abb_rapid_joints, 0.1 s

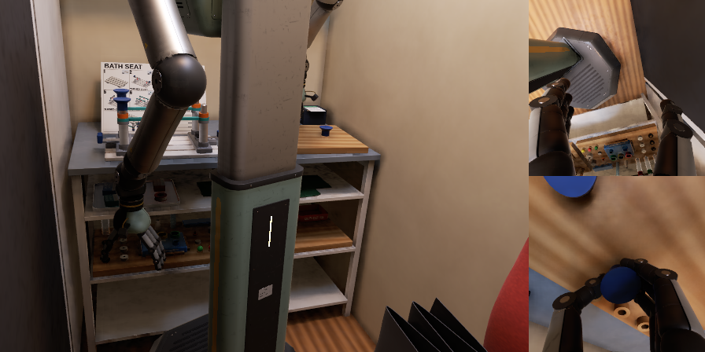R joints 75 67 -124 63 -44 13 -16, 424 -632 870, 0 -1 -100, -34 94 -1, 25, tips 0 -19 143, 23 14 145, 0 24 147, -23 13 145. L joints -48 1 0 95 0 -47 -131, 75 250 670, 0 2 -100, 66 75 2, 126, tips 0 76 145, 23 -74 147, 0 -74 147, -23 -74 147. Torso joints 909. Base. Camera -900 644 1301, 71 -61 -35, -63 -78 6
T_ROB_R: MoveAbsJ [75.4,66.9,-123.6,63.2,-44.2,13.2,-16.0], vmax, fine, tool0;
T_ROB_R: g_MoveTo 25.4;
T_ROB_R: Set_thumb [0.0,-19.4,143.3];
T_ROB_R: Set_index [23.0,13.6,145.0];
T_ROB_R: Set_middle [0.0,23.7,146.8];
T_ROB_R: Set_ring [-23.0,13.3,145.0];
T_ROB_L: MoveAbsJ [-48.0,1.3,0.4,95.2,0.1,-47.4,-130.9], vmax, fine, tool0;
T_ROB_L: g_MoveTo 126.1;
T_ROB_L: Set_thumb [0.0,75.7,144.9];
T_ROB_L: Set_index [23.0,-74.1,146.5];
T_ROB_L: Set_middle [0.0,-74.1,146.5];
T_ROB_L: Set_ring [-23.0,-74.0,146.6];
Set_torso [909.5];
Set_base [0.0,0.0,0.0];

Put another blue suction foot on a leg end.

T_ROB_R: MoveAbsJ [76.2,67.3,-123.5,63.8,-45.1,13.0,-16.3], vmax, fine, tool0;
T_ROB_R: g_MoveTo 10.4;
T_ROB_R: Set_thumb [0.0,-11.4,140.5];
T_ROB_R: Set_index [23.0,12.7,144.9];
T_ROB_R: Set_middle [0.0,11.8,143.7];
T_ROB_R: Set_ring [-23.0,11.7,144.6];
Set_base [0.0,0.1,0.0];
